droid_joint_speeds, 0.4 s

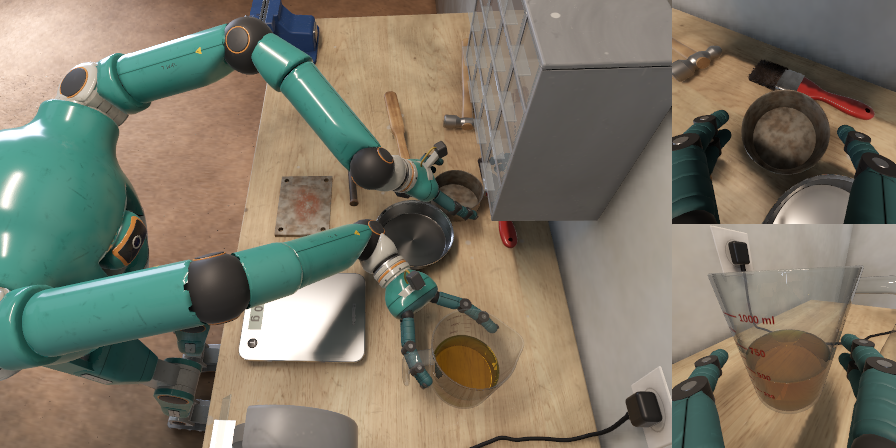R joints 126 21 -127 59 56 -91 -144, 733 -190 947, 61 -77 -18, -78 -62 0, 125, tips 0 -72 145, 12 70 147, -12 70 147. L joints 131 36 -116 68 -109 62 8, 756 144 932, 66 33 -68, 44 -90 0, 120, tips 0 69 146, 12 -68 146, -12 -68 146. Torso joints 399. Camera 611 -464 1721, -8 55 -83, 100 4 -7

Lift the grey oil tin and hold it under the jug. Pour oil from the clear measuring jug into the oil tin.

[-0.04, 0.05, -0.02, -0.07, -0.03, 0.06, -0.03, 0.01, 0.000, 0.000, 0.000, 0.000, 0.000, 0.000, 0.000, 0.000, 0.000, -0.06, -0.05, -0.05, -0.12, 0.00, -0.09, -0.02, 0.05, 0.000, 0.000, 0.000, 0.000, 0.000, 0.000, 0.000, 0.000, 0.000, -0.004]
